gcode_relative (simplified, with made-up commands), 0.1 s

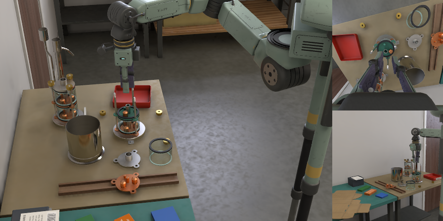R 719 23 196, 0 1 -100, -17 99 1, 22. Base. Camera 267 1300 1026, 20 -80 -57, -97 -24 0

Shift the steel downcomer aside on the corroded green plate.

G91 G1 X0.6 Y-1.1 Z-10.9
